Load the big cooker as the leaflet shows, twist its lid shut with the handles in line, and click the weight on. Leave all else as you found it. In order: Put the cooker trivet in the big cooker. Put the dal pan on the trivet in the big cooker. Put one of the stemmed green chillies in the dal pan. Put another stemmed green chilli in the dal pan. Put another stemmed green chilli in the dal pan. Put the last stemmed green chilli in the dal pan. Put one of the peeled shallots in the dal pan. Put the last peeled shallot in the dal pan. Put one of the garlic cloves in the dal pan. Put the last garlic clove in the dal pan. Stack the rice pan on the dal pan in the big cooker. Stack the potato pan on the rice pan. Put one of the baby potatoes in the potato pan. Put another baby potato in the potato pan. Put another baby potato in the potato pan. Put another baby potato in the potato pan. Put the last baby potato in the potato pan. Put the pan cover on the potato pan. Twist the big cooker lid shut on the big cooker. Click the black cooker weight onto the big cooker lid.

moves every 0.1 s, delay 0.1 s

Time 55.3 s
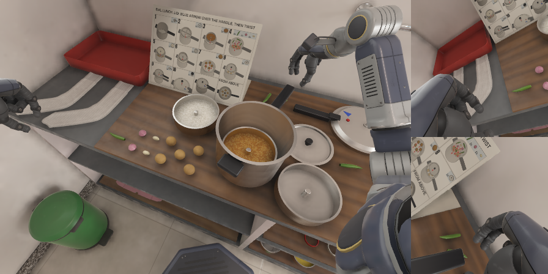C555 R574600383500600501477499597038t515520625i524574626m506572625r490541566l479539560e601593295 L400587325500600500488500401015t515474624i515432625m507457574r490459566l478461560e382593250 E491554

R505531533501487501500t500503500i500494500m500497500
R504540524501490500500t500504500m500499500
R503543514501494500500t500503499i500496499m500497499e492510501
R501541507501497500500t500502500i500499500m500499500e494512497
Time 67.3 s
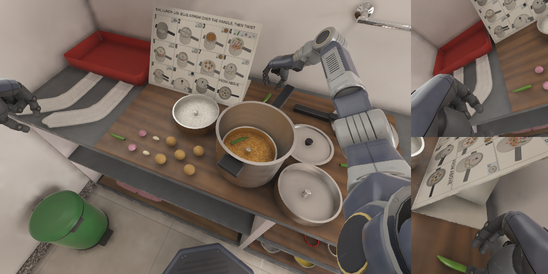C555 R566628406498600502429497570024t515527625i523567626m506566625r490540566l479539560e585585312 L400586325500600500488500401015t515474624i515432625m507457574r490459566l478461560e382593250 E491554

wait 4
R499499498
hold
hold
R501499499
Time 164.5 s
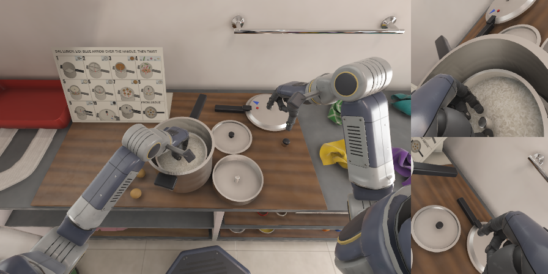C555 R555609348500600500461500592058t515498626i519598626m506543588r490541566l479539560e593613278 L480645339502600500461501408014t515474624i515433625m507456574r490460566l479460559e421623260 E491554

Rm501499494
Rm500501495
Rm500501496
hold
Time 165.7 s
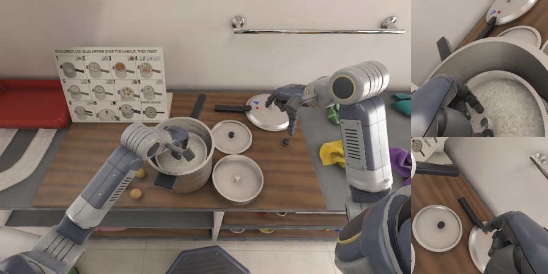C555 R552612345500600500460500592060t515495625i515597625m506544574r490541566l479539560e590616275 L480641339502600500461501408014t515474624i515433625m507456574r490460566l479460559e420622263 E491554

R479528478499497500500t500511500i500488500e480520473 L490462497500499500500
R476532476499497500500t500509499i500488500e474522468 L477463495500497500500
R475534475499497499500t500510499i500487500 L464469493500496500500
R474534475500497499500t500511500i500488500 L456476492499496500500
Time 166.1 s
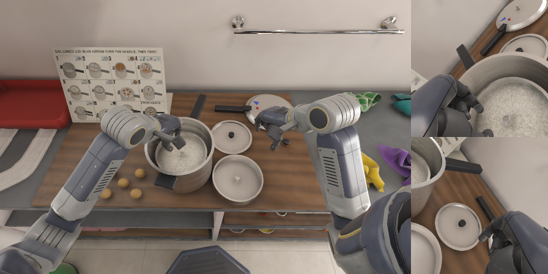C555 R544625337500600499457501590040t515508624i515582625m506544574r490541566l479539560e582624265 L473627337502600500463501407014t515474624i515433625m507456574r490460566l479460559e417619267 E491554

R475532475500497500500t500511500i500488500 L455481492499496500500e483496489
R479526480500498500500t500510500i500495500 L459485492500496501500
R483519485500498500500t500509500i500495500 L465489493500496501500
R485518487499498500500t501500500i500496500 L469491494500497500500
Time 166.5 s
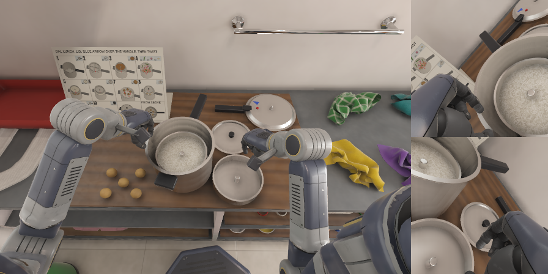C555 R535637329501600499454501589021t515521624i515570625m506543574r490541566l479539560e554632248 L456620334501600500469501405014t515474624i515433625m507456574r490460566l479460559e411618263 E491554

R486519486499498500500t500499500i500499500 L465491494500496500500
R488519485499498499500t501500500i500499500 L457490492500495501500
R492513489t500506499i500495499m500500499r500500499l500500499 L452489491500495501500e486495485
Rt500505500i500499500m500500501r500499500l500500501 L451489491500495501500
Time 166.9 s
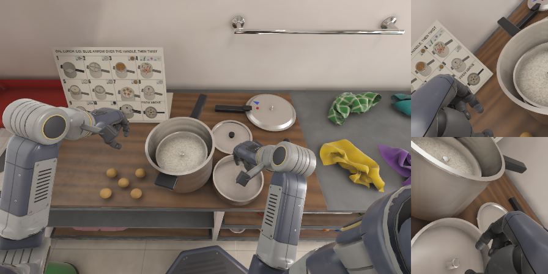C555 R529645323501600498451502587019t515522624i515568626m506543574r490541566l479539560e527627238 L438616332501600500475501403014t515474624i515433625m507456574r490460566l479460559e407618257 E491554

R500500498i500496499m501500500l500500499 L450490491500495501500
Rt500499500i500502500m500500501r500500501l500500501 L451490491499495500500
Rt500501500 L454491492499495500500
L458491492500495501500
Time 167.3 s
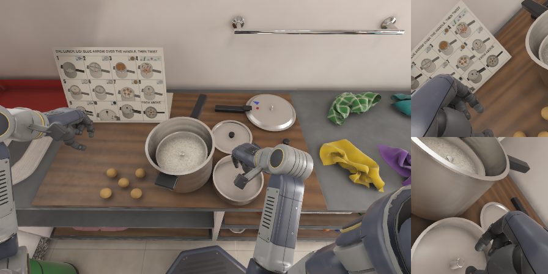C555 R529646323501600498451503587015t515525624i515567625m506543574r490540566l479539560e524626236 L414611328501600500483500401014t515474624i515433625m507456574r490460566l479460559e401615250 E491554

Rt500501500 L465493493500496501500
L473494494500497501500e490493494
L484496497
hold
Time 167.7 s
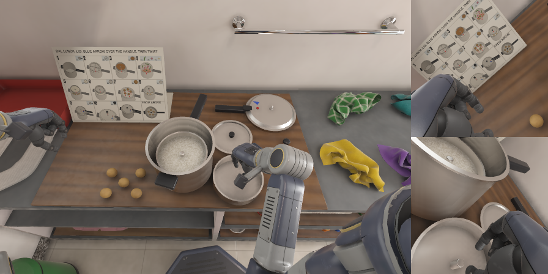C555 R529645323501600498451503587014t515527624i515567625m506543575r490540567l479539560e525626236 L402609326500600500488500401014t515474624i515433625m507456574r490460566l479460559e398613248 E491554

hold
hold
hold
hold
L502499499
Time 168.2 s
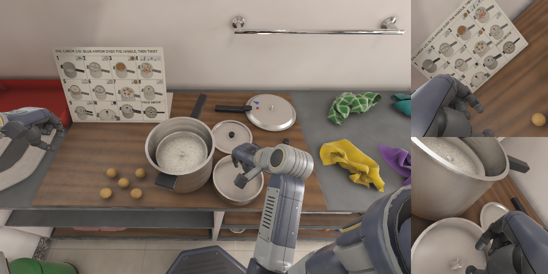C555 R529645323501600498451503587014t515527624i515567625m506543575r490540567l479539560e525626236 L402609326500600500488500401014t515474624i515433625m507456574r490460566l479460559e397612247 E491554

hold
L502499499
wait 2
R501508499
R500516499
R500521499
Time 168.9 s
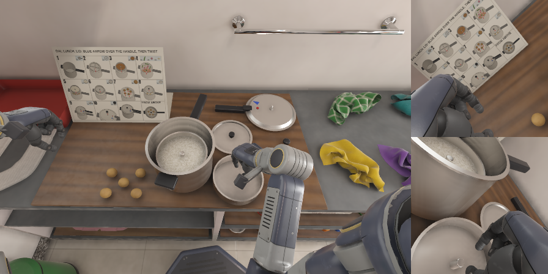C555 R529648323501600498451503587014t515527624i515567625m506543575r490540567l479539560e523625234 L402609326500600500488500401014t515474624i515433625m507456574r490460566l479460559e397612247 E491554

R500524498
R501522498
R501517499
R501512500
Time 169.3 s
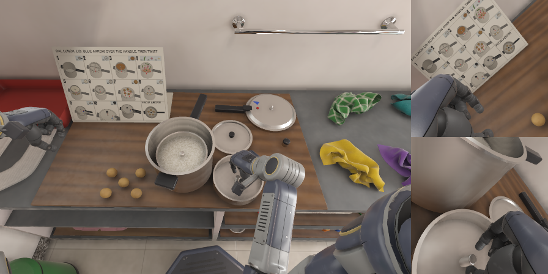C555 R529657322501600498451503587014t515527624i515567625m506543575r490540567l479539560e520623231 L402609326500600500488500401014t515474624i515433625m507456574r490460566l479460559e397612247 E491554

R501509499e496498499
R501504499e496498500
hold
hold
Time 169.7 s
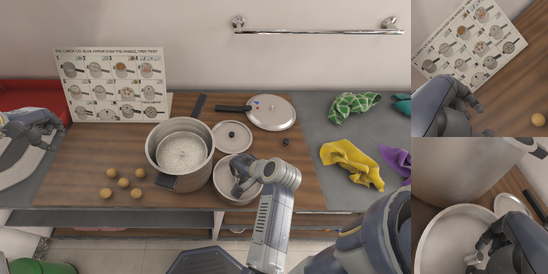C555 R529661322501600498451503587014t515527624i515567625m506543575r490540567l479539560e519622231 L402609326500600500488500401014t515474624i515433625m507456574r490460566l479460559e397612247 E491554

R501500499t500503500i500497500
Rt500504500i500496500
hold
Rt500504500i500496500
Ri500496500
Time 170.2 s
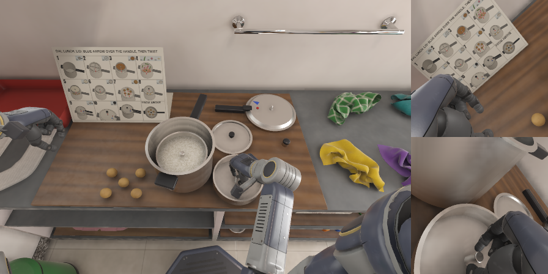C555 R529661322501600498451503587009t515530624i516564625m506543574r490540567l479539560e519622231 L402609326500600500488500401014t515474624i515433625m507456574r490460566l479460559e397612247 E491554

Rt500503500i500496500
Rt499504500i500496500
Rt500499500i500499500
Rt501510497i502489497m500500498r500500498l500500498
Rt502521492i504479491m500500497r500500497
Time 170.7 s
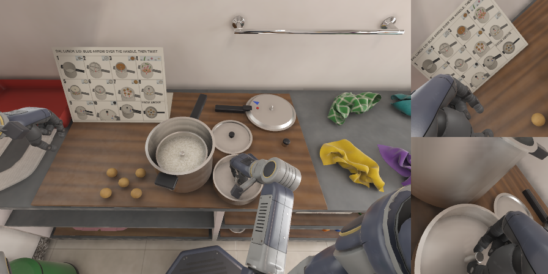C555 R529660322501600498451503587005t515532624i516561626m506543574r490540566l479539560e519622231 L402609326500600500488500401014t515474624i515433625m507456574r490460566l479460559e397612247 E491554

R501499499t503530487i505472486m500500497l501500497
R501492499m500500497r500500497l501501497
R501483499t503529487i504473486m500500497r500500497
R502472500t504529487m500500497r500500497l501500498
